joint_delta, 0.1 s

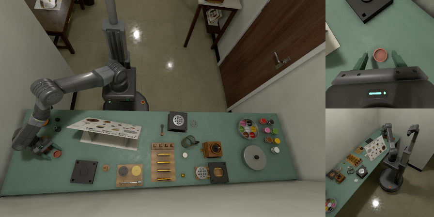R joints 45 69 50 36 68 -111, 565 -412 848, 36 41 -84, 75 -66 0, 70. Torso joints 512. Base. Camera 700 159 2003, -37 15 -92, 5 99 14

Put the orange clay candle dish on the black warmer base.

R499501499500499501500 B500500500
